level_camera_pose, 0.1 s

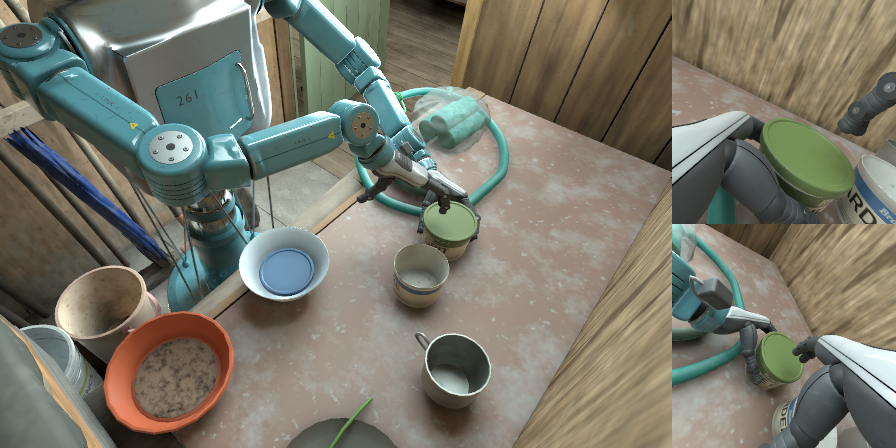R 126 627 596, -2 100 -2, 100 2 -9, 96, tips 15 -31 112, 21 125 112, 4 125 113. L 230 708 599, -15 42 -89, -99 0 17, 91, tips 14 5 124, 21 -103 125, 4 -99 125. Camera 1546, 0 75 66, 100 0 0
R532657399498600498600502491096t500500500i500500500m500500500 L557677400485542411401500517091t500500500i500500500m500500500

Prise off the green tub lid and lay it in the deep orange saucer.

R537658401500600501600500494096t499499499m500501499 L549677402478542412403500524076t504450496i499528504m500522498
